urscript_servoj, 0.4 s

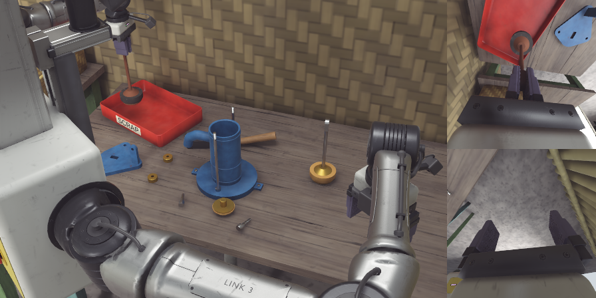R joints 103 71 -93 109 97 -98 39, 460 -401 357, 0 0 -100, 0 -100 0, 94. L joints 93 71 -96 67 92 -87 -63, 513 631 266, 1 0 -100, -86 -51 0, 10. Torso joints 310. Base. Camera -156 -811 1083, 46 64 -62, 80 -60 -4
servoj([1.7996, 1.2324, -1.6161, 1.8999, 1.6972, -1.7085, 0.6736]) # right
rq_move(0) # right
servoj([1.6234, 1.2417, -1.6766, 1.1745, 1.6121, -1.5200, -1.1007]) # left
rq_move(228) # left
set_torso([0.310])
set_base([0.000, 0.000, 0.0000])

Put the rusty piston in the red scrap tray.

servoj([1.7978, 1.2308, -1.6166, 1.8998, 1.6963, -1.7054, 0.6749]) # right
servoj([1.6005, 1.2352, -1.6890, 1.1474, 1.6190, -1.4886, -1.1218]) # left
rq_move(255) # left
set_torso([0.311])
set_base([0.000, 0.000, -0.0002])
